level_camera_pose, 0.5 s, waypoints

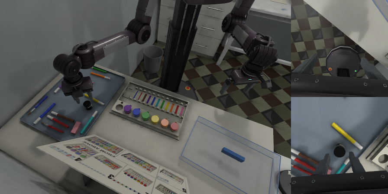R -266 594 401, 0 100 0, 97 0 26, 47. L 432 572 447, 0 100 0, -99 0 -14, 110. Base. Camera 670, 2 82 58, 100 -2 0
R434649350500600500597500526047 L608643362500600500401500486110 B500500500

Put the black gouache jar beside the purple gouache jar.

R434658350500600500596500526047
